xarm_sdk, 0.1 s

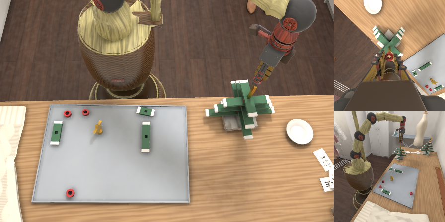R 464 522 293, 1 0 -100, 77 -64 1, 25. Base. Camera 955 174 1080, -43 5 -90, 3 100 4
arm.set_servo_cartesian([464.4, 522.4, 292.9, 179.6, -0.3, 50.0])
arm.set_gripper_position(160)
base.move(0.0, 0.0, 0.0)

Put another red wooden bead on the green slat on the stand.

arm.set_servo_cartesian([465.6, 523.7, 290.6, 179.6, -0.2, 50.0])
arm.set_gripper_position(0)
base.move(0.0, 0.1, 0.0)
